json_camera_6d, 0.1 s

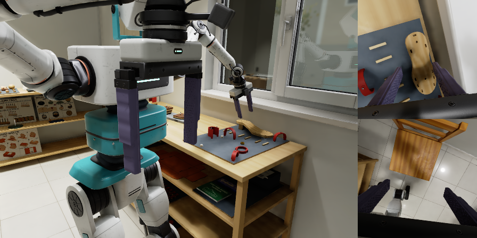R -22 47 387, -1 96 28, -62 21 -76, 128. L 382 -37 1377, 29 85 44, 83 -45 32, 72. Base. Camera 472, 1 -96 -28
{"right": {"position": [-0.022, 0.047, 0.387], "rotation": [0.788, 0.181, -0.589, -0.616, 0.212, -0.759], "gripper": 0.128}, "left": {"position": [0.382, -0.037, 1.377], "rotation": [-0.473, -0.275, 0.837, 0.832, -0.452, 0.322], "gripper": 0.072}, "base": [0.000, 0.000, 0.000]}

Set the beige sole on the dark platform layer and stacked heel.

{"right": {"position": [-0.022, 0.048, 0.386], "rotation": [0.788, 0.181, -0.589, -0.616, 0.212, -0.759], "gripper": 0.128}, "left": {"position": [0.387, -0.030, 1.382], "rotation": [-0.473, -0.275, 0.837, 0.832, -0.452, 0.321], "gripper": 0.072}, "base": [0.000, 0.000, 0.000]}
